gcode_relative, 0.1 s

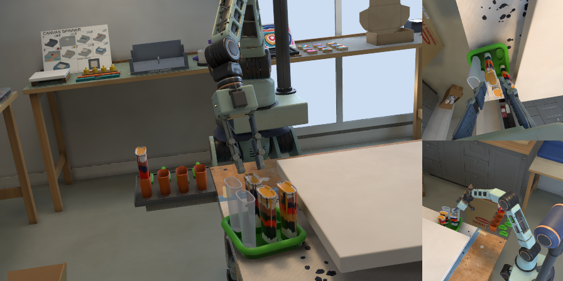R 657 -180 174, 50 6 -87, -13 99 0, 37. Base. Camera 1758 -414 632, -94 13 -33, 17 98 -10

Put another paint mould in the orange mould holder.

G91 G1 X3.3 Y0.9 Z-7.8
